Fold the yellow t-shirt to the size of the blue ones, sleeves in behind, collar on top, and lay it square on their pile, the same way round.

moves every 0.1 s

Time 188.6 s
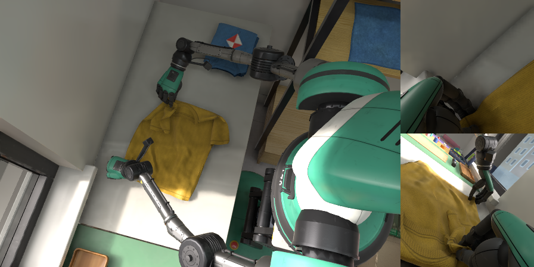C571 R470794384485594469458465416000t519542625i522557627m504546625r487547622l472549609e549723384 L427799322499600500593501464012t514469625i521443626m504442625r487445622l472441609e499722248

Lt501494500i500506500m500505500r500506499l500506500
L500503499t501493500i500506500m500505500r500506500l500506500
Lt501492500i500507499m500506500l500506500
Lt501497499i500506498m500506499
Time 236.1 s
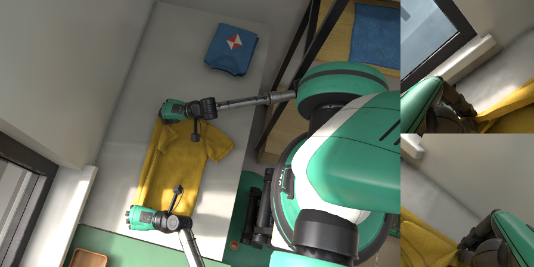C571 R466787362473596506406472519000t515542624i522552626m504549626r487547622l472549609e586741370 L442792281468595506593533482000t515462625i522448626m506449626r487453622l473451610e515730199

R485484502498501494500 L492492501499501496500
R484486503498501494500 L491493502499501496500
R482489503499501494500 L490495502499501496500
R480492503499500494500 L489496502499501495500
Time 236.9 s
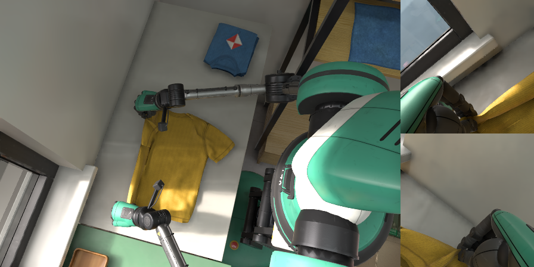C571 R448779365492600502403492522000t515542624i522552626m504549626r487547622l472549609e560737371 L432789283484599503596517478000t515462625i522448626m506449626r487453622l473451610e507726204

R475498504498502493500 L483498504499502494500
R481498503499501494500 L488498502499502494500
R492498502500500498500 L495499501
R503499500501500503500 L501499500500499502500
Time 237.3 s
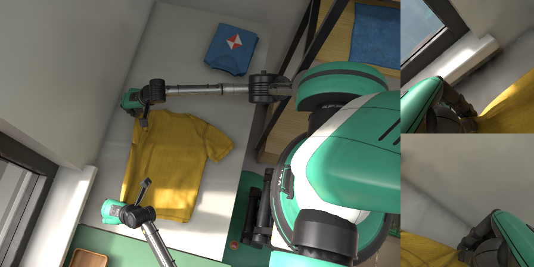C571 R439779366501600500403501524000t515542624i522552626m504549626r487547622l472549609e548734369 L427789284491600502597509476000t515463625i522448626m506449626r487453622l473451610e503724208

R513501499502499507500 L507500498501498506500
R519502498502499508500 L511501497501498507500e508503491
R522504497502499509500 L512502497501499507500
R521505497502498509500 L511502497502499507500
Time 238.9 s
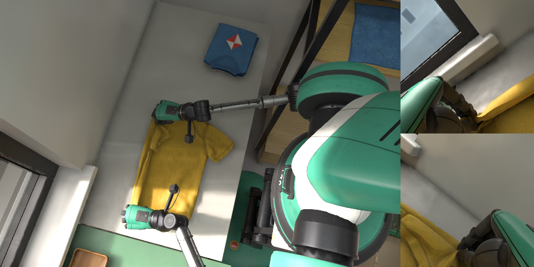C571 R459794363466594507408466518000t515542624i522552626m504549626r487547622l472549609e581743366 L438796282463593506591537484000t515462625i522448626m506449626r487453622l473451610e516732203

R500500500
L500500500
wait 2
R500500500500500499500 L503500500500501499500
R501501500500500498500 L505501499500501497500
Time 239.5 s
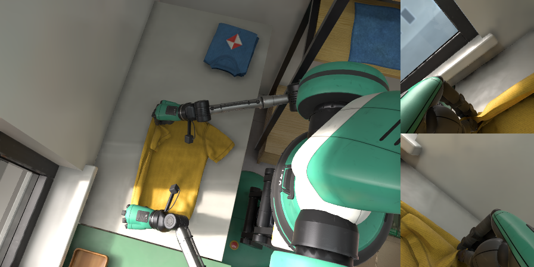C571 R459794363467594507408467518000t515542624i522552626m504549626r487547622l472549609e581743366 L439796282464593506592536483000t515462625i522448626m506449626r487453622l473451610e516732202

R501502500499499497500 L506501498499501495500
R501502500499500497500 L506501498499501495500
R501502500499500497500 L506501498499501495500
R501501500499500497500 L505501498499500496500
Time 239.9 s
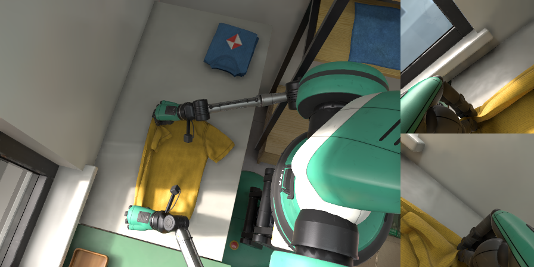C571 R460795363472596506406471518000t515542624i522552626m504549626r487547622l472549609e580742368 L442797281472596505594529482000t515462625i522448626m506449626r487453622l473451610e515731201

R501500500500500498500 L503500499500500497500
L501500500500500499500
R500500500
hold
Rt507544472m501485491 Lt507453472i496529484m499514492
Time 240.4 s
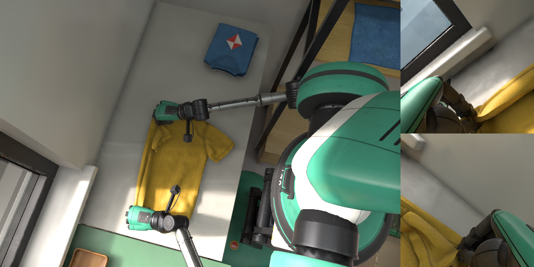C571 R460795363473596506406472518000t515542624i522552626m504549626r487547622l472549609e580742368 L442797281473596505594528482000t515462625i522448626m506449626r487453622l473451610e515731201

R500499500500500499500t504532482i497481491m501493494r500505500l499505500 L500500500500500499500t505465482i497520490m499507494r500495500l499495500
R500499500500500498500t501506495i499500498m500507498r500511500l498513501 L500500500500500497500t501490495i499499499m498494498r500486500l498485501
R500499500499501497500t500487500i499514500m499515500r499522502l500519500 L499499499499501497500t500510500i499490499m499484500r500483500l499479501
R500500500499501497500t499482501i499515499m499515500r500515500 L499499499499501497500t500514500i499485499m499485500r500489500l500486500
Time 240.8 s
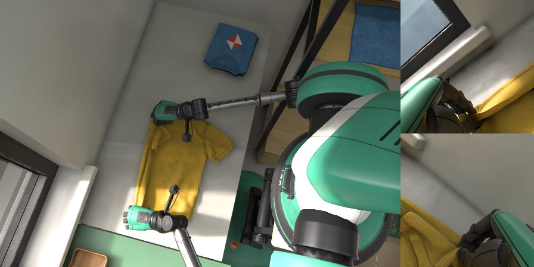C571 R460795363475597505405475519000t515541622i522557626m504557625r487559623l471561610e579742369 L442797281476597505595525481004t515461623i521444626m504441625r487440622l471437611e514730200

R500500500499500497500t500481502i499513499m500513500r500509499l502507499 L500500500500500497500t500516501i499485499r500492500l501493499
R500499500500500497500t500492501i499505500m500505500l501503500 L501500500500500497500t500507500i500493500m500497500l501498499
R500498500500501497500t500499500i499500500 L501499500499501497500t500501500i500499500
R500499499499501497500l500501500 L500499500499501497500i500502500m500501500
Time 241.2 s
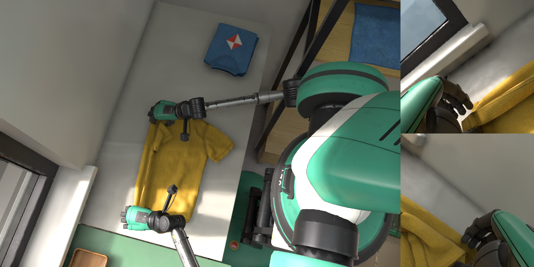C571 R460795363480598505404479520028t515525625i521569626m504568626r487568622l473569610e577742370 L442797281480598504596520480029t515475624i521431625m504432625r487433622l472430610e513730200

R501500499499501497500i500499500 L500499500499501497500
R501500500499500497500 L501500500500501497500t500499500
R503499499499500496500 L504500499500501497500
R505499499499501496500 L506499499499501496500e496495497
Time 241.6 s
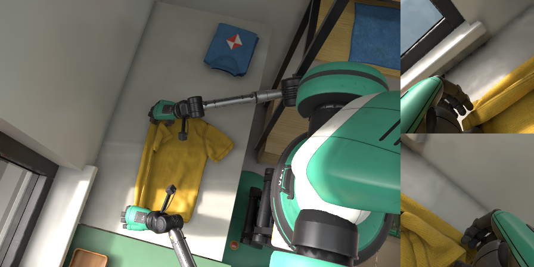C571 R461795363485599504403485521027t515526624i521568626m504568626r487568622l473570609e576741370 L443797280485599504596516479027t515474624i521432625m504433625r487432622l472430609e512729200

R507498497499502497500 L508499498499501496500
R509499497500501497500 L509499497499501497500
R510499497500501496500 L511500497499501497500
R510499497499501496500 L511499497499501496500
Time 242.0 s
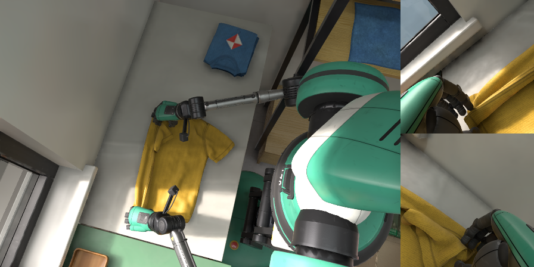C571 R465794362490599503403490523027t515526624i521568626m504568626r487568622l473570609e577741370 L447797279490599502597510477027t515474624i521432625m504433625r487432622l472430609e512727198

R510499497499501496500 L511499497499501496500
R510497497499501495500 L510497497499501496500
R511495497498501494500 L510495497499501496500
R511492496498500493500 L510492497499501496500
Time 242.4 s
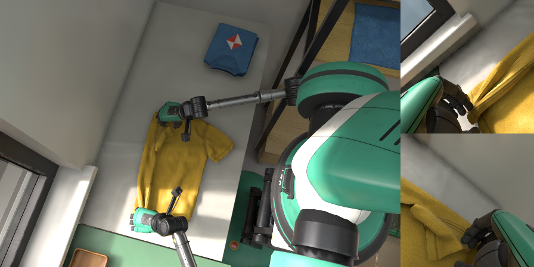C571 R470793360497600501403497525027t515526624i521568626m504568626r487568622l473570609e579741371 L452796278496600501597504475027t515474624i521432625m504433625r487432622l472430609e512726196

R512489496498500493500 L511489496499500495500
R512485495498501493500 L511486496499500495500
R513483495498501493500 L512483497499501495500
R514482495498500493500 L512482496499501495500
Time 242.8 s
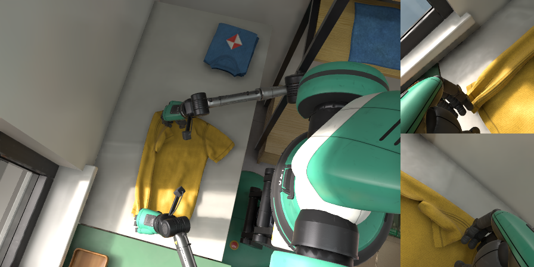C571 R476787358507600498404508526027t515526624i521568626m504568626r487568622l473570609e579740373 L457790276503600499597497475027t515474624i521432625m504433625r487432622l472430609e512723192

R515481495498500493500 L513481496499500495500
R514481495499500493500 L512481495499500496500
R509488497499500495500 L508488497
R503496499 L502496499
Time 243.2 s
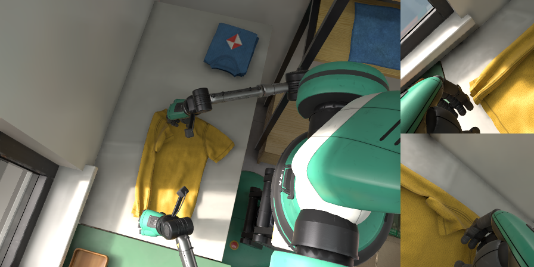C571 R482780356516599496405517526027t515526624i521568626m504568626r487568622l473570609e579739374 L462783274508600498596492474027t515474624i521432625m504433625r487432622l472430609e512720189

hold
hold
R496501499501501501500
R492501497501503503500
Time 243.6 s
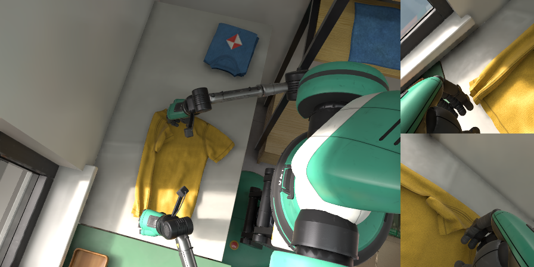C571 R481781356516599496405517526027t515526624i521568626m504568626r487568622l473570609e579739374 L462783274508600498596492475027t515474624i521432625m504433625r487432622l472430609e512720189

R490503496501504504500
R489505496502505504500
R490507496502505505500
R491510496502505505500
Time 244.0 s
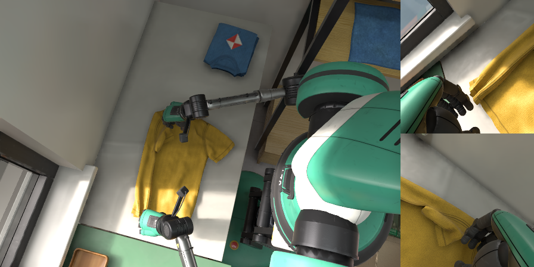C571 R476783355510600497406510533027t515526624i521568626m504568626r487568622l473570609e577741371 L462783274508600498596492475027t515474624i521432625m504433625r487432622l472430609e512720189

R492512497502505505500
R494513498502506506500
R496514498502505506500
R498514498502504505500
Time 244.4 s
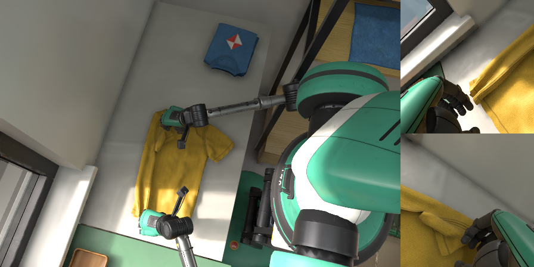C571 R473788354501600500409501541027t515526624i521568626m504568626r487568622l473570609e578743366 L462783274508600498596492475027t515474624i521432625m504433625r487432622l472430609e512720189

R500516499502504504500
R500518500502503503500
R500517500501502503500e502501498
R500514500501501502500 Le497497500
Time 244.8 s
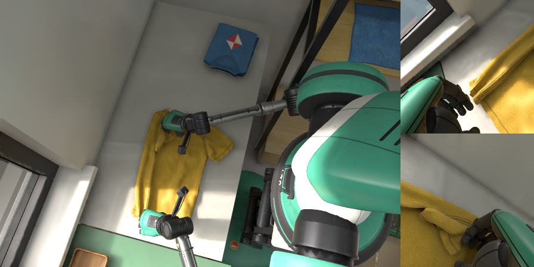C571 R472795353496600502411496545027t515526624i521568626m504568626r487568622l473570609e579744364 L462783274508600498596492475027t515474624i521432625m504433625r487432622l472430609e512720189

R501508500501501501500
hold
hold
R500500500
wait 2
